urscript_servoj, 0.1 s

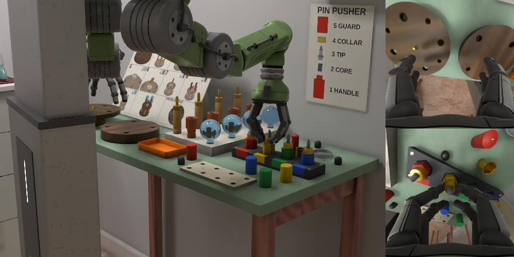R joints -24 -19 74 44 127 136 -156, 428 -52 71, -11 -9 -99, 62 -78 0, 20, tips 18 -17 147, 18 19 148, -18 16 146, -18 -14 146. L joints 69 -31 59 87 66 -155 107, 196 494 109, 0 0 -100, 34 -94 0, 126, tips 18 74 147, 18 -74 147, -18 -74 147, -18 74 147. Torso joints 751. Base. Camera -422 -1125 448, 49 84 -25, 86 -50 0
servoj([-0.4171, -0.3287, 1.2831, 0.7667, 2.2194, 2.3675, -2.7209]) # right
rq_move(215) # right
set_thumb([0.018, -0.017, 0.147]) # right
set_index([0.018, 0.019, 0.148]) # right
set_middle([-0.018, 0.016, 0.146]) # right
set_ring([-0.018, -0.014, 0.146]) # right
servoj([1.1997, -0.5334, 1.0300, 1.5205, 1.1546, -2.7072, 1.8755]) # left
rq_move(0) # left
set_thumb([0.018, 0.074, 0.147]) # left
set_index([0.018, -0.074, 0.147]) # left
set_middle([-0.018, -0.074, 0.147]) # left
set_ring([-0.018, 0.074, 0.147]) # left
set_torso([0.751])
set_base([0.000, 0.000, 0.0000])

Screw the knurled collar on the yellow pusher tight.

servoj([-0.4167, -0.3271, 1.2818, 0.7662, 2.2195, 2.3675, -2.7183]) # right
rq_move(248) # right
set_thumb([0.018, -0.007, 0.143]) # right
set_index([0.018, 0.005, 0.142]) # right
set_middle([-0.018, 0.004, 0.142]) # right
set_ring([-0.018, -0.004, 0.142]) # right
